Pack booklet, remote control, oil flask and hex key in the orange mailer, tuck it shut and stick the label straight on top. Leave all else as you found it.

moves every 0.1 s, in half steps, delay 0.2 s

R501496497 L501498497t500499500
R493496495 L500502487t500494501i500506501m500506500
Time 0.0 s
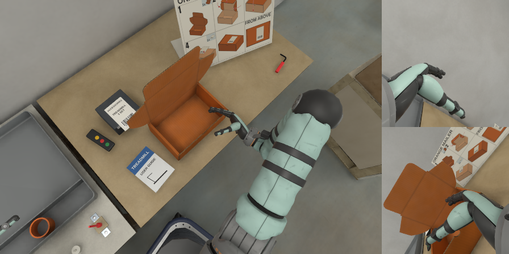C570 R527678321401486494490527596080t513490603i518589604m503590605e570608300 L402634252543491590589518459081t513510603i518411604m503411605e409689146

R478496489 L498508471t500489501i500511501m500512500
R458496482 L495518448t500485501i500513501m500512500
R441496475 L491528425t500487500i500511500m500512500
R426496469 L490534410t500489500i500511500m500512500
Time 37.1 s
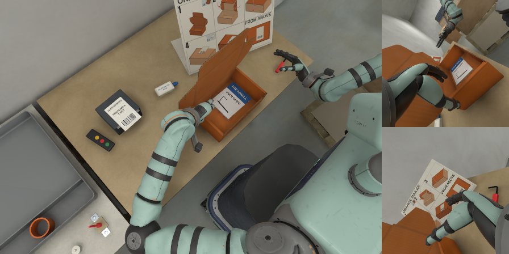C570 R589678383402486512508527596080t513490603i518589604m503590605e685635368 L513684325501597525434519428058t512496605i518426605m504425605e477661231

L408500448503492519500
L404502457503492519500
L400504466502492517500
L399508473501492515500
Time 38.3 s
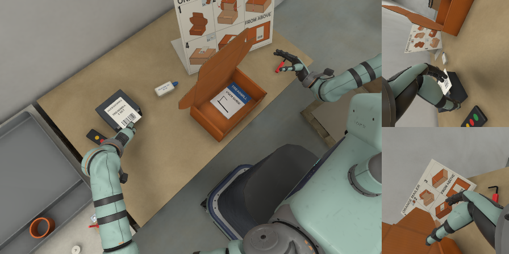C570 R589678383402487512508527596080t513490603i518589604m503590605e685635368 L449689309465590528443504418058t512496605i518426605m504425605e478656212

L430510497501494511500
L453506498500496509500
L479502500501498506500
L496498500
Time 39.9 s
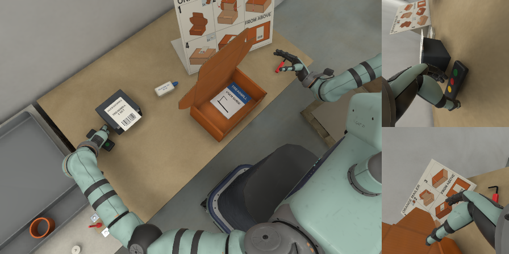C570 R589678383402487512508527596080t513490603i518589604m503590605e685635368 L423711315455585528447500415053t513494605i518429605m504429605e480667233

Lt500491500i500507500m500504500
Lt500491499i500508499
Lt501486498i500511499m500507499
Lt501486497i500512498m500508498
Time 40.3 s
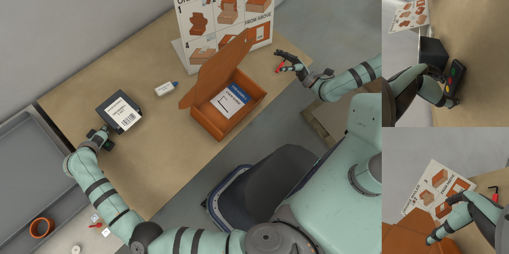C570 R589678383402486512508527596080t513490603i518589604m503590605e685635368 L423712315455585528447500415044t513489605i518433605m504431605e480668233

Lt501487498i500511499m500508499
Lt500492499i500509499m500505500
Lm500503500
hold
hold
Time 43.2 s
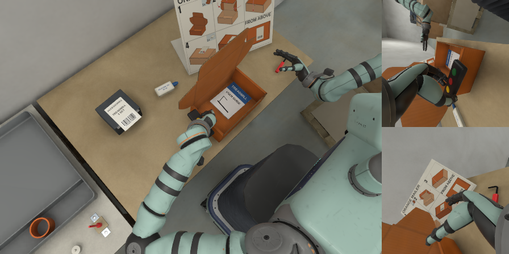C570 R589678383402486512508527596080t513490603i518589604m503590605e685636368 L517684326469585542419499441033t513484604i518438605m503438605e478665233

L554500541502512499500e525518564
L537498526
L517498511500504500500
L504498503500502500500t502489498i499510498m500502500
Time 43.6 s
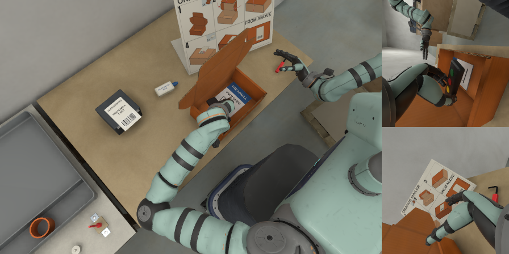C570 R589678383402486512508528596080t513490603i518589604m503590605e685636368 L532685338473585545414500450032t512484604i519439605m503440605e483668251

hold
hold
L499508498
L497524499
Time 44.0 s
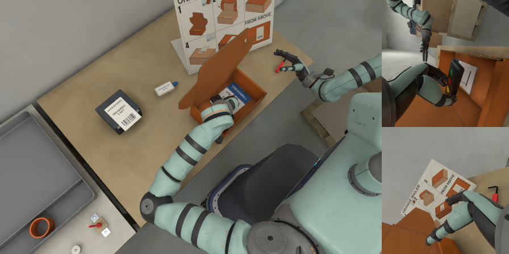C570 R589678383402486512508527596080t513490603i518589604m503590605e685635368 L535685340474585546413499451032t513484604i519438605m503440605e485669254

L497540499
L496550500
L496556500
L496556500
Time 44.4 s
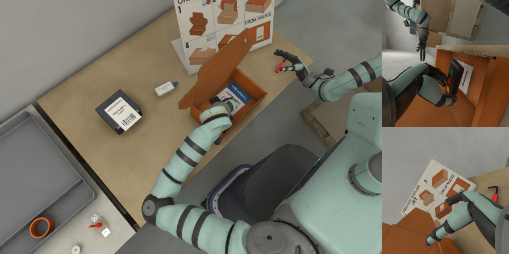C570 R589678383402486512508527596080t513490603i518589604m503590605e685635368 L534692340474585546413500451032t513484604i518438605m503440605e487674252

L496552500m501501500
L497546499
L499536498
L499522498t501492499i499508499e514520492
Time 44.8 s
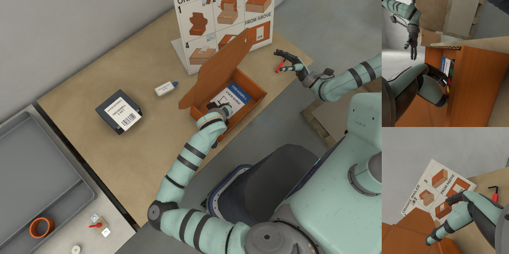C570 R589678383402486512508527596080t513490603i518589604m503590605e685635368 L533703341474585546413500451032t513484604i518438605m503440605e489679249

L499510498t500497500i499503500m500501500e509512495
Lt500501500i500499500m500499500
Lt500501500i500499500m500498500
Lt500502500i500498500m500497500
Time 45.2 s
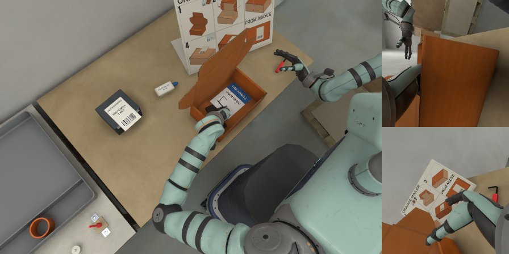C570 R589678383402486512508527596080t513490603i518589604m503590605e685635368 L533710341474585546413500451034t513485604i518438606m504440605e492683247

L501496497t500502500i500498500m500497500
Lt500505500i500495500m500493500
Lt500505500i500494500m500493500
hold
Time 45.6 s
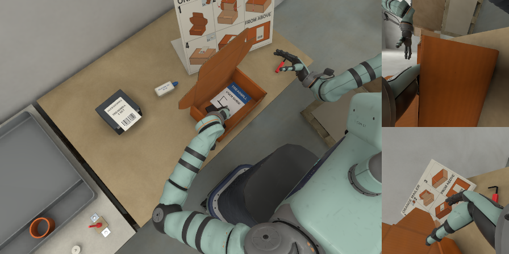C570 R589678383402486512508527596080t513490603i518589604m503590605e685636368 L533710341474585546413500451039t513487604i518435606m504437605e492683247

hold
hold
Li499498499
hold
Li499497500
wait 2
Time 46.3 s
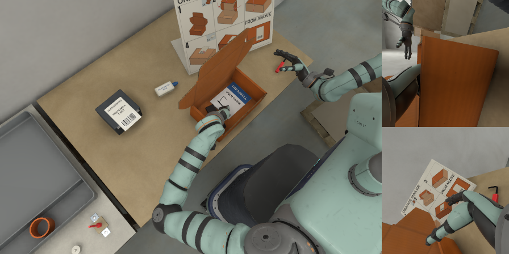C570 R589678383402486512508527596080t513490603i518589604m503590605e685636368 L533710341474585546413500451049t513491604i518431605m504430605e492683247

hold
R503496501506490499500t500504501i500496501m500496500 L501480497
R506496506511480499500t500510501i500490501m500490500 L503458496
R509496509515476499500t500511501i500488501m500488500 L504434495i500501500
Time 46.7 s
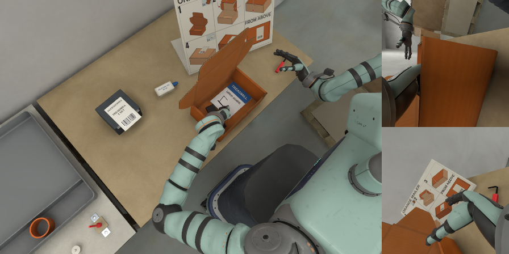C570 R589678383402486512508527596080t513490603i518589604m503590605e685635368 L533710341474585546413500451049t513492604i517430605m504430605e492682247

R509496509519472497500t500513500i500488500m500488500 L500414491
R509496509518470495500t500511500i500489500m500488500 L485414476
R509496509518470495500t500511500i500489500m500488500 L468424458
R508494507519472494500t500512500i500489500m500488500 L448446442e465462439
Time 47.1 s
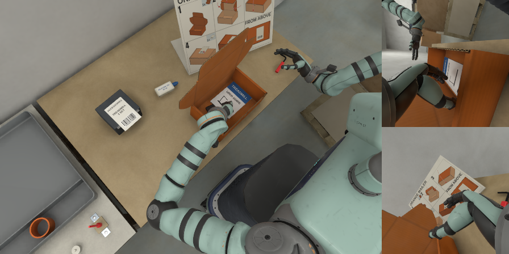C570 R591677384401488493490517598062t513502605i518576606m503577605e685629368 L533696340474585546413500451049t513492604i517429605m504430605e487675250

R508494507519472494500t500508499i500496499m500498499 L432468430e471472413
R507494510521472493500t500499500i500498500m500499500 L427478424
R507496510523472492500t500502500i500498500m500497500 L427480424
R509496509522474490500t500509499i500493499m500495500 L426480426
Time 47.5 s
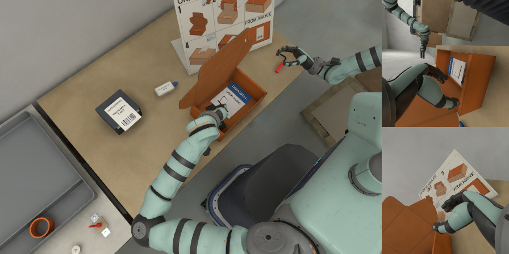C570 R593677386406496466466502594036t513515604i518564605m504565605e684623367 L521684327474585546413500451049t513492604i517430605m504430605e478664232

R508496507523476488500t500501500i500498500m500499500 L426482426
R507494508523478488500t500506499i500496499m500498499 L429482427e508460405
R507494508525480487500t500498500i500502500m500499500 L435482431500498500500
R508498507526480486500m500499500 L449486448
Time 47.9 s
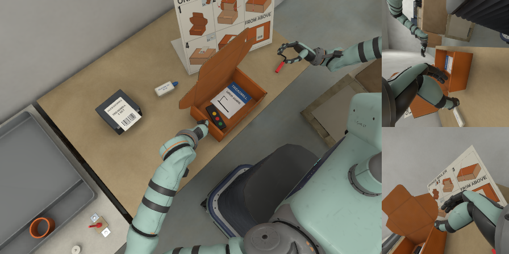C570 R595678388415511449448490585030t513518604i518560605m504562605e683621367 L505680311474585546413500451049t513492604i517430605m504430605e478655209

R508498507526482486500i500503501 L465490464
R509498509525484484500 L482494483
R508498507527484483500 L494498494
R507498505527486483500
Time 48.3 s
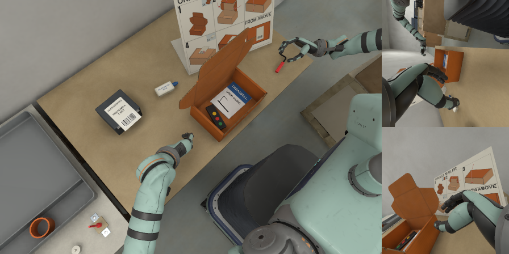C570 R596678389424528442436481575031t513518604i518561605m504561605e683619367 L496677301474585546413500451049t513492604i517430605m504430605e480650200

R507498505529488482500
R509498504528490480500
R509500504528492480500
R508500502528494480500
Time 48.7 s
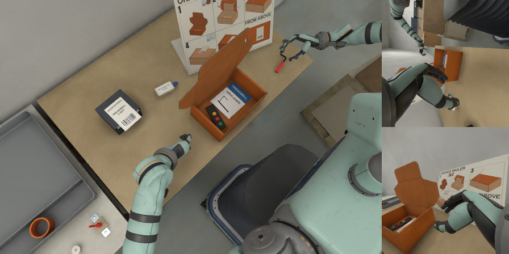C570 R599680392437553443425476561031t513517604i518562606m504561605e682613366 L495677301474585546413500450049t513492604i517430605m504430605e480649199

R508500502530496479500
R508502502530498479500
R508504502528500480500
R507504501528500480500
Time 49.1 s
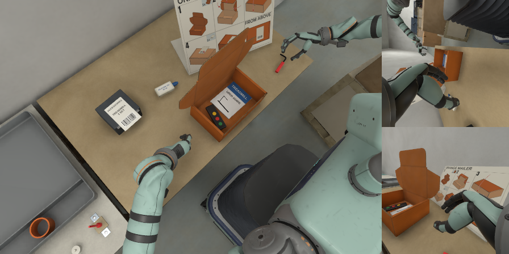C570 R601681393449573455419476553031t513517604i518562606m504561605e681607364 L495677301474585546413500450049t513492604i517430605m504430605e480649199

R507504501529502478500
R507504501529504478500
R507504501528506480500
R507506501528508480500
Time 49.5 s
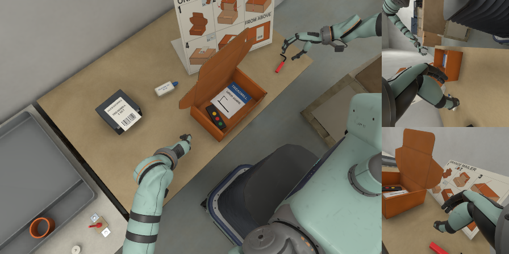C570 R602683395460587471416478549031t513517604i518562606m504561605e680602362 L495677301474585546413500450049t513492604i517430605m504430605e480649199

R507508501528510480500
R507508501528510480500
R509508500527510479500
R508510498525512479500
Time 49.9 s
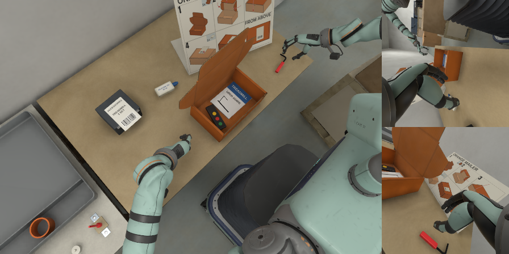C570 R604686396475597496416480550031t513517604i518562606m504561605e683601358 L495677301474585546413500450049t513492604i517430605m504430605e480649199

R504510500526512481500
R504508503528514480500
R505508502528514480500
R505506502525512484500
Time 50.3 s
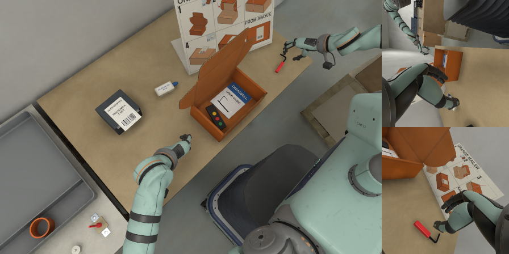C570 R606688397488598514417482553031t513517604i518562606m504561605e686606358 L495677301474585546413500450049t513492604i517430605m504430605e480649199

R504506500520510487500 L501496497
R503502501511506492500
hold
hold
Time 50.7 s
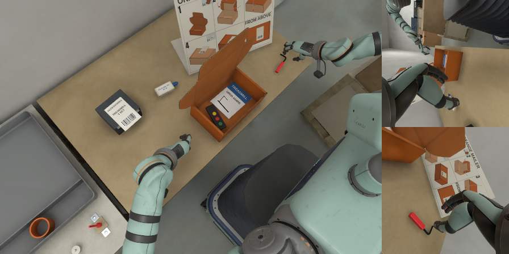C570 R607690399502595532420482558031t513517604i518562606m504561605e685609362 L495677301474585546413500450049t513492604i517430605m504430605e480649199

hold
R503512501
R503530505
R503546510
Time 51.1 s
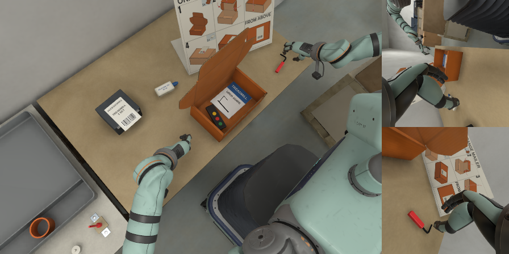C570 R607692399504594534420483558031t513517604i518562606m504561605e684610363 L495677300474585546413500450049t513492604i517430605m504430605e480649199

R505558513
R505560513
R504554512t500502501i500496500m500498501
R504542507t500502500i500497499m500500501
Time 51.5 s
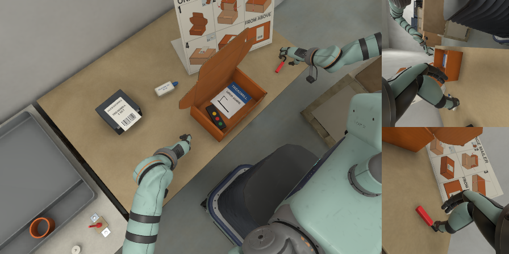C570 R608702402504594533420483558031t513517604i518562606m504561605e681615367 L495677301474585546413500450049t513492604i517430605m504430605e480649199

R502528504t500508499i500494499m500498500
R500512500t500501500i500499500
Rt500506499i500496500m500497499
Rt501510498i500493499m500495499
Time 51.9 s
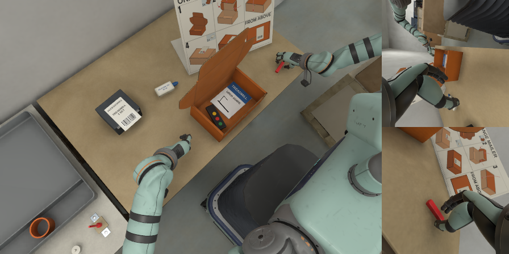C570 R608711403504594533420483558024t513522604i518557605m504560605e678621372 L495677301474585546413500450049t513492604i517430605m504430605e480649199

Ri500492498m500495499
Rt501511497i500492498m500495499
Rt501509497i500493498m500496499
hold
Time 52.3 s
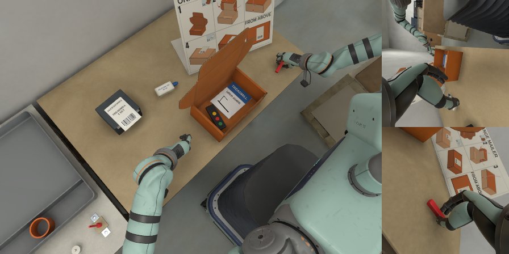C570 R608712403504594533420483558011t513529603i518552604m504554604e678622372 L495677301474585546413500450049t513492604i517430605m504430605e480649199

Rt501509497i499492497m500496499
hold
Rt501510497i499491497
hold
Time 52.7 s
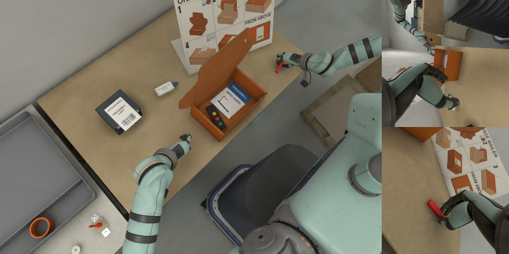C570 R608711403504594533420483558009t513530603i518551604m503552604e678622372 L495677301474585546413500450049t513492604i517430605m504430605e480649199

hold
R501480497
R502460495500498500500
R500438487
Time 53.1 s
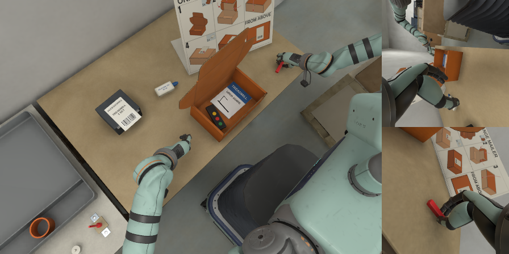C570 R608710403504594533420483558009t513530603i517551604m503551604e679621371 L495677301474585546413500450049t513492604i517430605m504430605e480649199

R494422481500496500500
R483426473500484500500
R472440465500474500500
R467456464500468500500
